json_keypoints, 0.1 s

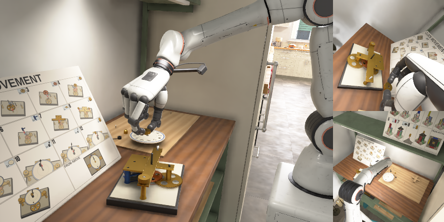R 557 268 90, 5 7 -100, 15 99 7, 9, tips 24 44 154, 25 87 157, 9 63 92, -14 60 82, -31 59 74. Camera 185 930 390, 40 -87 -29, -90 -44 7
{"arm": {"points": [551.9, 260.5, 209.1, 555.1, 254.0, 88.5, 559.5, 282.9, 90.6], "thumb": [24.3, 44.2, 154.5], "index": [25.4, 86.6, 156.6], "middle": [9.2, 63.2, 91.6], "ring": [-14.5, 60.0, 81.9], "little": [-30.8, 58.6, 74.1]}}

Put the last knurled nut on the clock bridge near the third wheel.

{"arm": {"points": [528.3, 272.7, 215.1, 530.2, 272.3, 94.7, 527.6, 292.0, 96.2], "thumb": [24.3, 47.3, 153.1], "index": [26.0, 82.9, 155.2], "middle": [9.2, 63.3, 92.1], "ring": [-14.8, 60.3, 81.7], "little": [-30.3, 58.6, 74.1]}}
